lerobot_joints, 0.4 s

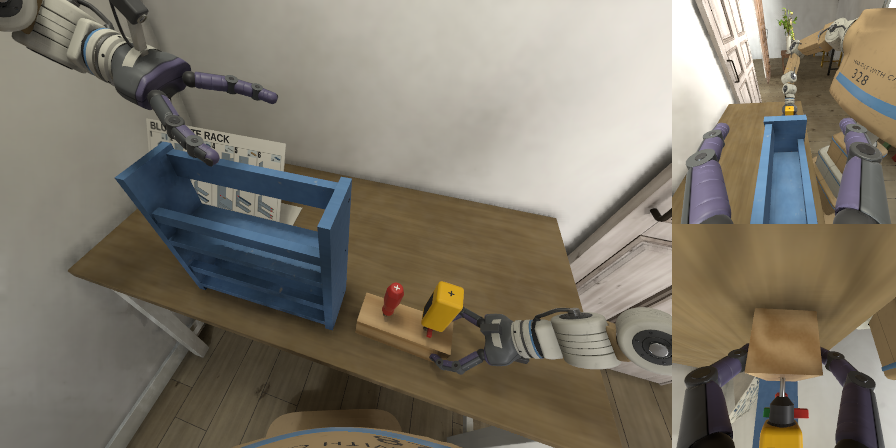R joints 35 71 -83 116 -17 -2 -47, 288 -227 47, 27 65 -71, -93 38 0, 63, tips 0 -40 145, 0 39 146. L joints 105 33 -88 65 -62 72 134, 425 104 463, -31 -89 -34, -94 33 -1, 126, tips 0 74 146, 0 -74 146. Torso joints 567. Base. Camera 97 -4 634, 66 -2 -75, -4 -100 0
{"right_j1.pos": 35.3, "right_j2.pos": 70.9, "right_j3.pos": -83.1, "right_j4.pos": 115.6, "right_j5.pos": -16.8, "right_j6.pos": -2.5, "right_j7.pos": -47.4, "right_grip.pos": 50, "right_thumb_x.pos": 0.0, "right_thumb_y.pos": -39.8, "right_thumb_z.pos": 145.3, "right_index_x.pos": 0.0, "right_index_y.pos": 39.4, "right_index_z.pos": 146.0, "left_j1.pos": 104.8, "left_j2.pos": 33.1, "left_j3.pos": -87.8, "left_j4.pos": 65.3, "left_j5.pos": -61.9, "left_j6.pos": 72.2, "left_j7.pos": 134.0, "left_grip.pos": 100, "left_thumb_x.pos": 0.0, "left_thumb_y.pos": 74.2, "left_thumb_z.pos": 146.2, "left_index_x.pos": 0.0, "left_index_y.pos": -73.7, "left_index_z.pos": 146.5, "t1.pos": 566.5, "forward.pos": 0.0, "left.pos": 0.0, "turn_left.pos": 0.0}

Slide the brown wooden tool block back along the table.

{"right_j1.pos": 30.6, "right_j2.pos": 72.1, "right_j3.pos": -84.7, "right_j4.pos": 121.5, "right_j5.pos": -12.1, "right_j6.pos": -7.7, "right_j7.pos": -50.2, "right_grip.pos": 38, "right_thumb_x.pos": 0.0, "right_thumb_y.pos": 2.1, "right_thumb_z.pos": 130.4, "right_index_x.pos": 0.0, "right_index_y.pos": -17.7, "right_index_z.pos": 119.1, "left_j1.pos": 104.8, "left_j2.pos": 33.1, "left_j3.pos": -87.9, "left_j4.pos": 65.3, "left_j5.pos": -61.9, "left_j6.pos": 72.2, "left_j7.pos": 134.0, "left_grip.pos": 100, "left_thumb_x.pos": 0.0, "left_thumb_y.pos": 74.2, "left_thumb_z.pos": 146.2, "left_index_x.pos": 0.0, "left_index_y.pos": -73.7, "left_index_z.pos": 146.4, "t1.pos": 566.6, "forward.pos": 0.0, "left.pos": 0.0, "turn_left.pos": 0.0}
